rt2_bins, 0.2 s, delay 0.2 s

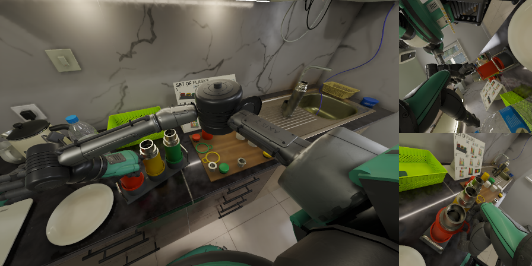R 400 82 158, 12 8 -99, 42 -91 -2, 15, tips 17 26 107, 17 66 108, 6 45 63, -10 43 56, -22 41 51. L 440 273 230, 69 -70 -20, 71 71 -1, 96, tips 15 12 123, 22 -105 124, 4 -106 125, -13 -107 121, -28 -105 102. Base. Head -23 40. Camera 94 -33 552, 68 -30 -67, -39 -92 1

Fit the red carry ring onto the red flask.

0 128 128 129 128 128 128 220 128 125 130 127 133 130 128 128 128 128 128 128 128 128 128 128 128 128 128 128 128 0 128 128 128 128 128 128 128 128 128 128 128 128 128 128 128 128 128 128 128 128
